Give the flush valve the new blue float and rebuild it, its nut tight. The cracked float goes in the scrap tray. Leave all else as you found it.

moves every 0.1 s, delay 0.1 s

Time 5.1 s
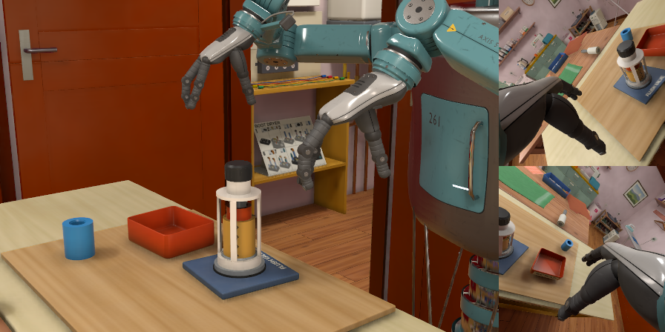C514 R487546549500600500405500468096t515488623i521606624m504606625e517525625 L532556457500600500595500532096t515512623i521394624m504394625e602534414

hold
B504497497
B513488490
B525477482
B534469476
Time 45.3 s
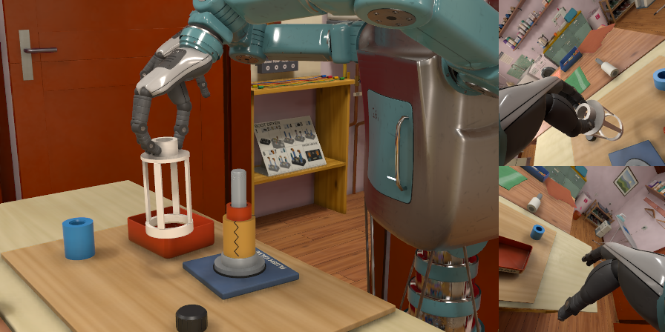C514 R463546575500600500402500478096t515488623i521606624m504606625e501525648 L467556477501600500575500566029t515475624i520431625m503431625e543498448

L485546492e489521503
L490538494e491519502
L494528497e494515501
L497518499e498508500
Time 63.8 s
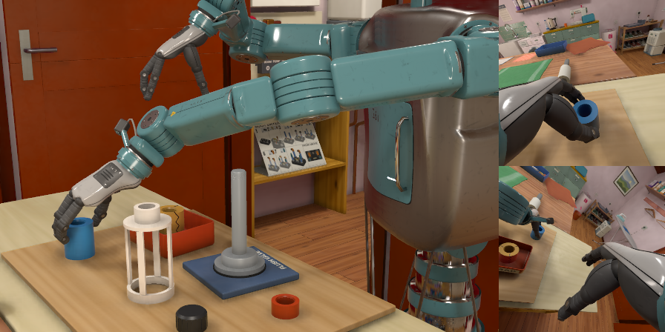C514 R463546575500600500402500478096t515488623i521606624m504606625e501525648 L426595513459587528556500583053t515487624i521419626m504420625e521533485

L500501500t500491499i500505499m500503499
Lt502476495i500513497m500506498
Lt503462489i500523495m501512497
L500500500t503463488i499524494m501513497
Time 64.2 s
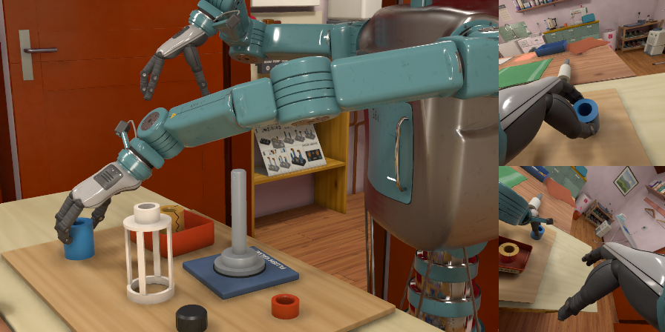C514 R463546575500600500402500478096t515488623i521606624m504606625e501525648 L426596513459587528556500583044t515482624i521423625m504423625e521533485

Lt503462487i499527493m501516496
hold
L500495500500501500500t503465489i499525494m500515497
L501486500500503500500t503468490i499522495m500513497
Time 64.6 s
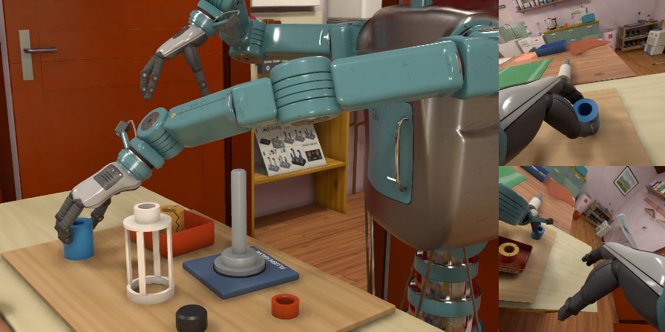C514 R463546575500600500402500478096t515488623i521606624m504606625e501525648 L426595513459587528556500583043t515482624i521423625m504424625e521533485

L507473497500506500500t503472492i499519496m500511497e503478477
L518462493500512500500t502476494i499516497m501509498e508467459
L528456489500516500500t501479496i499514498m501508498e516463447
L535456488500518500500t501481496i500512498m501507498e523467445
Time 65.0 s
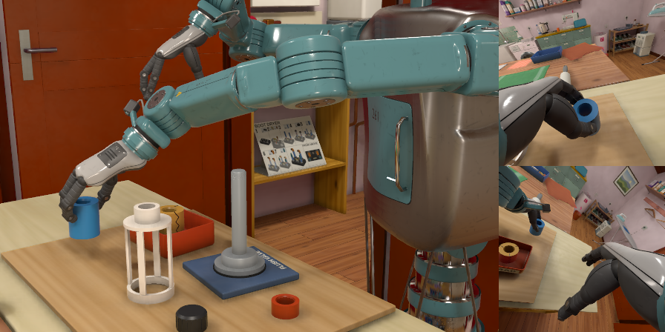C514 R463546575500600500402500478096t515488623i521606624m504606625e501525648 L431583511463587532566500575043t516482624i521423625m504424625e522525476

L538458487500519500500t501482496e529471447
L540461486501519499500e533472452
L543464486501519499500t501476495i499515497m500509498
L545466486500519499500t502471493i499518496m500510497
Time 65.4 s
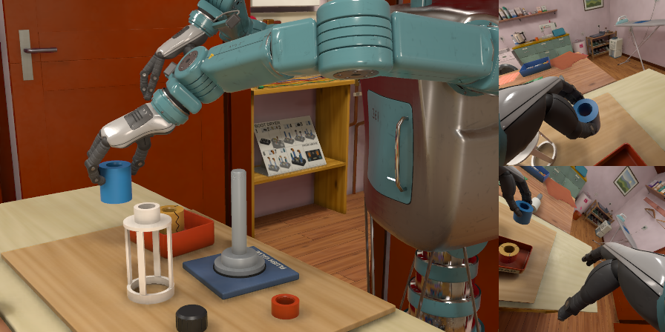C514 R463546575500600500402500478096t515488623i521606624m504606625e501525648 L447566506472587541583501555044t515483624i522424625m504424625e533512454

L546470485500519499500t502469491i499520495m500511497
L547472484500519499500
Re500500501 L549476484500519500500t503469492e547493468
L551479484501519500500e549497471
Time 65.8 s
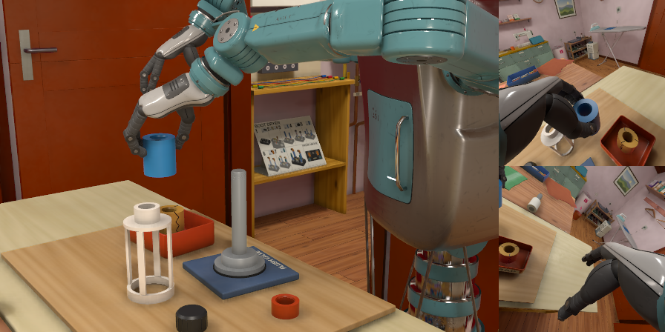C514 R463546575500600500402500478096t515488623i521606624m504606625e501525648 L467554500484587547595501532043t515482624i521424625m504424625e550506438

L552484483501519499500t502471492i499519496
L552489483500519499500t502473493i499517496m501510497
L545496486500516499500t502475494i499516497m501509498
L533502489500512499500i499515497m500508498
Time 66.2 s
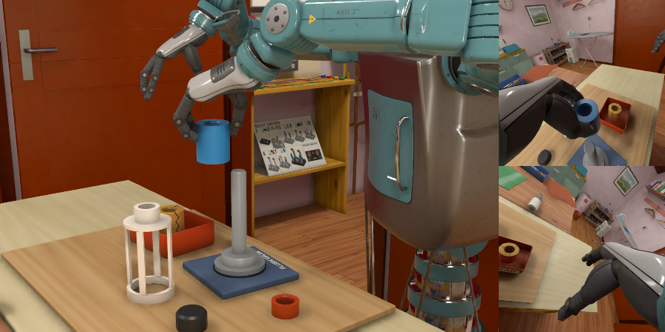C514 R464546575500600500402500478096t515488623i521606624m504606625e501525648 L491548492497587549600501504043t515483624i521424625m504424625e575509425

L519504494500508499500t502476495m500508498
L508503497t502477495i499514497
hold
hold
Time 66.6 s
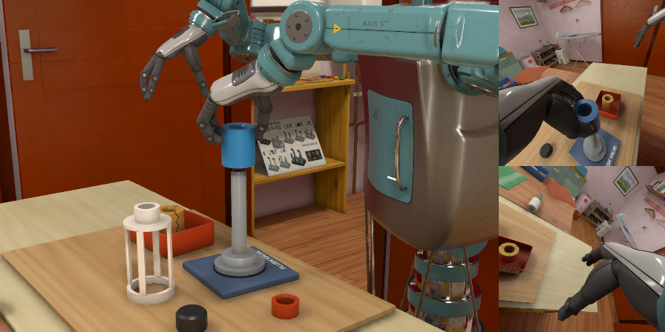C514 R463546575500600500402500478096t515488623i521606624m504606625e501525648 L496549491501587549600500497044t515483624i521424625m504424625e579511424

Lt502475494i500516497m501509498
L500501500t502473494i500517497
L500505500
L500510499
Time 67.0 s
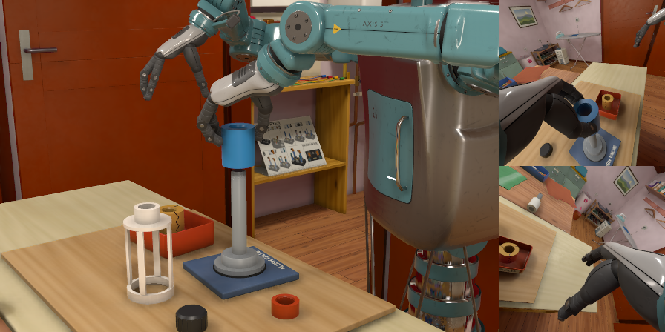C514 R463546575500600500402500478096t515488623i521606624m504606625e501525648 L496550491502587549600500497043t516483624i521424625m504424625e579511424

L499513499
L500516499
L500523500
L500531500
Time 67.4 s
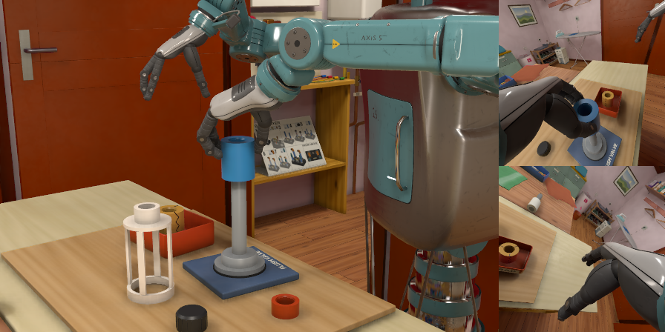C514 R463546575500600500402500478096t515488623i521606624m504606625e501525648 L496556490502587550600500497043t516482624i521424625m504424625e579513423

L500536500e498508499
L500539500e496508500
L500540500e495510500
L500540500e493512501
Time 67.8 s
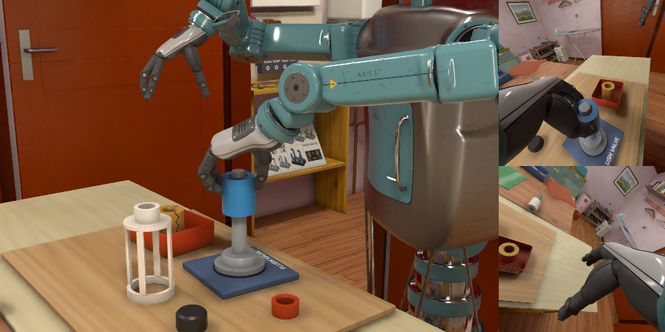C514 R463546575500600500402500478096t515488623i521606624m504606625e501525648 L496571490502587550600500497043t516483624i521424625m504424625e578517423

L500534500t502475494e493510501
L500527500
L500518500
L500512500
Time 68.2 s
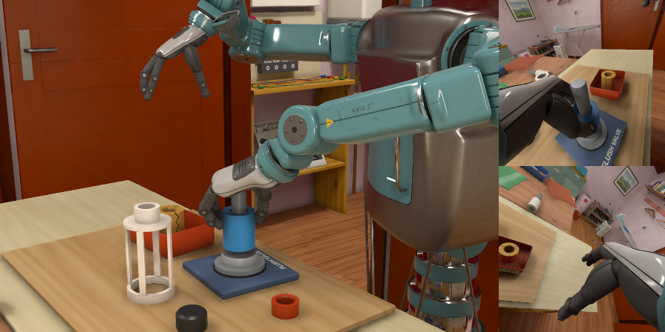C514 R463546575500600500402500478096t515488623i521606624m504606625e501525648 L496585490502587550600500497044t516483624i521424625m504424625e575522424

hold
L500502500
hold
hold
L500500500
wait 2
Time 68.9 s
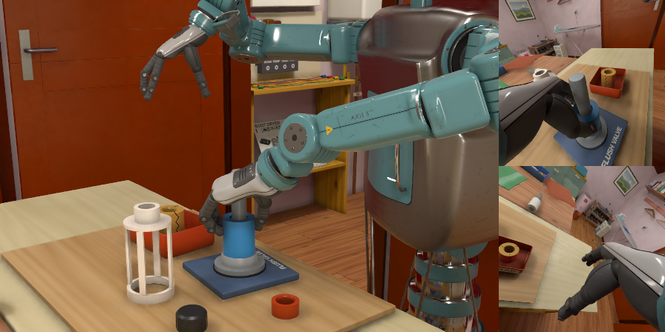C514 R464546575500600500402500478096t515488623i521606624m504606625e501525648 L496586490501587549600500497044t516483624i522424625m504424625e574522424

hold
L500501500500501500500t501484497i499510498m500506498
L500501500500502500500t500497500i500502500m500501500
L500500500500503500500t500501500i500499500m500499500
L499499499500503500500t500501500i500498500m500498500
L499493496t500501500i500498500m500498500
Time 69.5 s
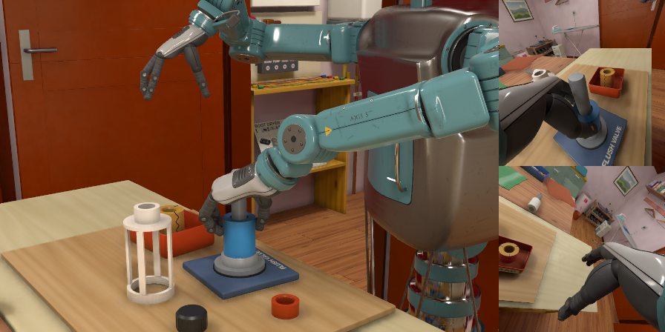C514 R464546575500600500402500478096t515488623i521606624m504606625e501525648 L496586490503587549600500495046t516485625i522423625m504423625e574522424

L500485492500501500500t500502500i500498500m500497500
L500475485t500507500i500494500m500493500
L500469480t499508500i500493500m500493500
L504471477496500500500t499505500
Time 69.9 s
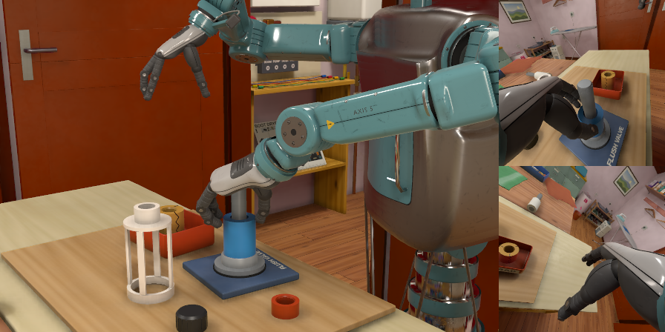C514 R463546575500600500402500478096t515488623i521606624m504606625e501525648 L496580487504587549600500493053t516487625i522419625m504419625e577520423

L511480475491499501500t499496500i499504500m500504500
L519497471486499501500t500493500i499504500m500502500
L524512468483499501500t501481498i499511499m500506499
L524525468482499500500t500498500i500502500m500502500
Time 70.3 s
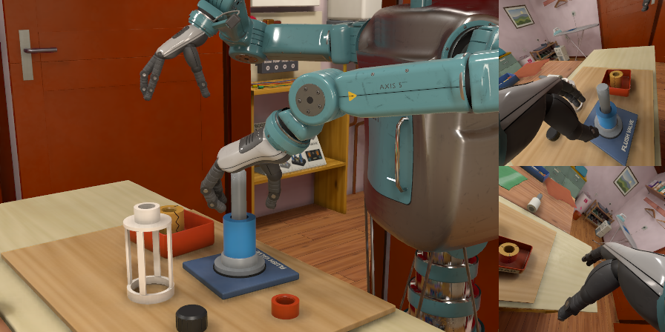C514 R464546575500600500402500478096t515488623i521606624m504606625e501525648 L501573474502593536600500494053t515487625i521419625m504418625e590520421

L523533471482498500500t500491499i500508500m500506500
L520538475482498501500t499507500i501497500m500500501
L517538479483499501500t500505500
L512531486487499500500i500496500m500498500
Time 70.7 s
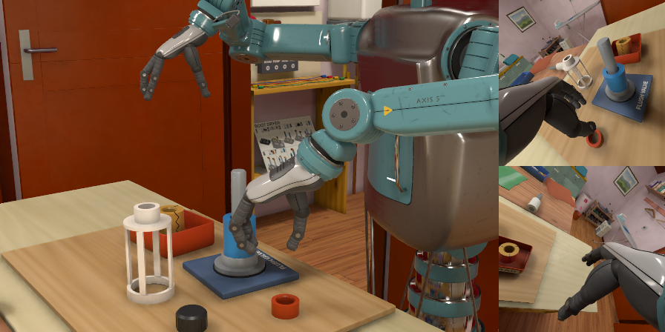C514 R464546575500600500402500478096t515488623i521606624m504606625e501525648 L510587462500599511600500496044t515482624i521423625m504422625e597524421

L507522492491499500500
L502511497
L500504500498500500500
hold
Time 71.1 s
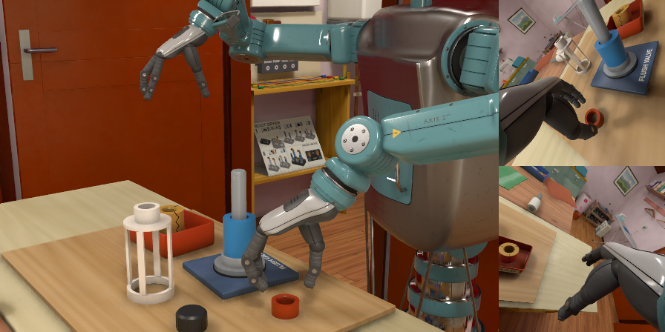C514 R463546575500600500402500478096t515488623i521606624m504606625e501525648 L513595458500600501600500497050t515486624i521420625m504420625e597525421

hold
hold
L500504500
L500509499
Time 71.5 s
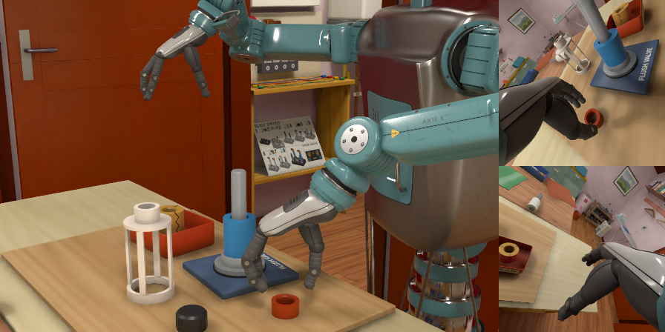C514 R463546575500600500402500478096t515488623i521606624m504606625e501525648 L513596458500600500600500497050t515486624i521420625m504420625e597525421

L500513499
L500514499
L500512500
L500509500t500496500i500503500m500503500
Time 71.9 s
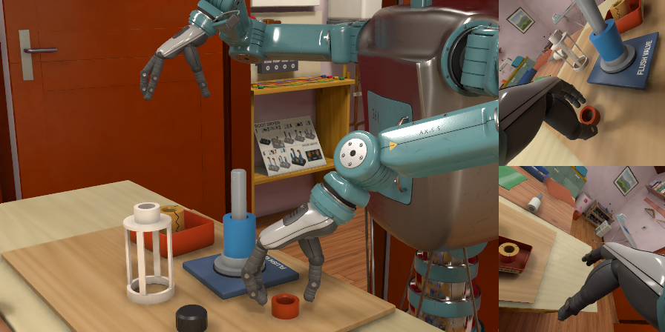C514 R463546575500600500402500478096t515488623i521606624m504606625e501525648 L513601458500600500600500497050t515486624i521420625m504420625e595526421

L500507500t500491500i500508500m500508500
L500504500t500488500i500512500m500512500
Lt500497500i500502500m500501500
Lt501486497i500508498m500503499
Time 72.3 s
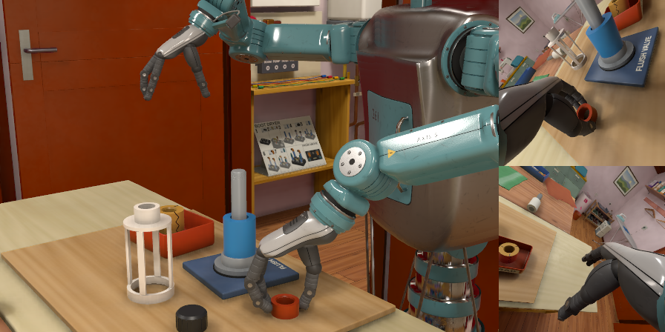C514 R463546575500600500402500478096t515488623i521606624m504606625e501525648 L513603458500600500600500497034t515478624i521429626m504429626e594526421

Lt503471491i499517495m500508497
Lt504463486i499524492m500513496
Li499524492
Lt503464485i499527491m501515495
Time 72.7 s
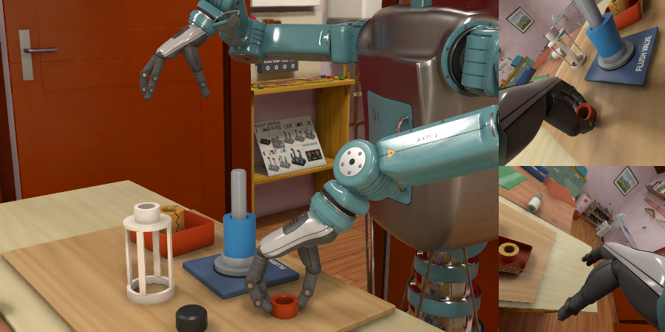C514 R463546575500600500402500478096t515488623i521606624m504606625e501525648 L513603458500600500600500497031t516474624i521429625m503428625e594526421

hold
L500495500500499500500
L500487501500498500500i500526491
L498473505500494500500t503465486i500525492m501513496
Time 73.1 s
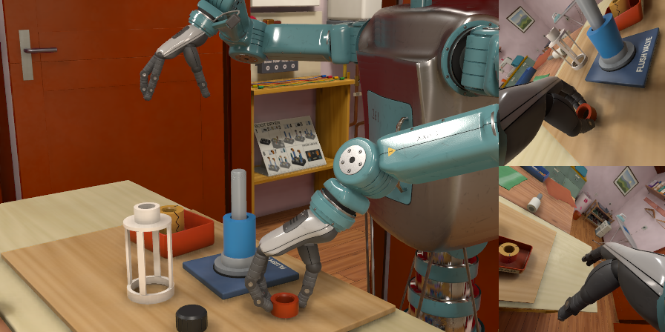C514 R463546575500600500402500478096t515488623i521606624m504606625e501525648 L513602458500600500600500498031t516475624i520429625m503429625e594526421

L494459510500488500500t503466487i500523493
L492450516500483500500t503468488m501512496
L490448520500481500500t503469488i499522493e473481501
L489449522500481500500t502471490i499521494
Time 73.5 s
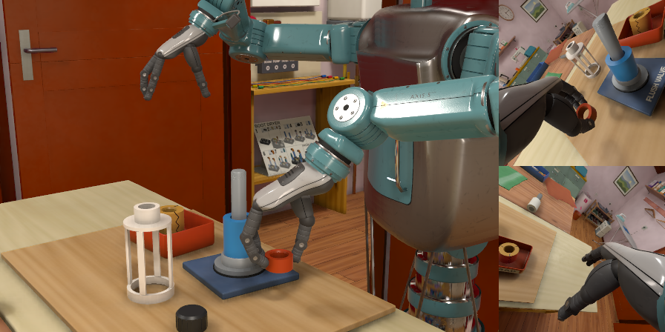C514 R464546575500600500402500478096t515488623i521606624m504606625e501525648 L510585463500600500599500517031t515475624i522429625m504428625e592524421

L487450524500482500500i499520494m501511497
L486453528500482499500t502472490
L484455531500481499500i498519494
L481463536500481500500e443465530
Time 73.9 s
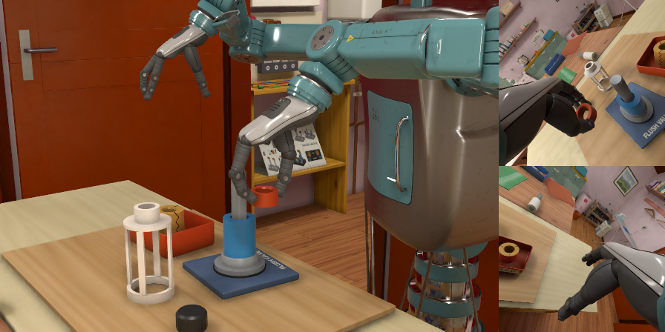C514 R464546575500600500402500478096t515488623i521606624m504606625e501525648 L505564473500600500591500542031t515475624i523430625m504428625e575513424

L479474541500482500500e442468538
L481488538500485500500e450479537
L486502528500489500500e464491529
L492508515500493500500
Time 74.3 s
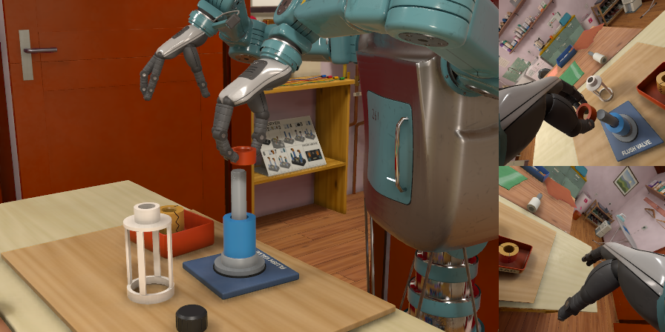C514 R463546576500600500402500478096t515488623i521606624m504606625e501525648 L497555489500600500578500562031t515475624i522429625m504428625e553501438

hold
Lt504471490i499520494m500512496
L501500500
hold
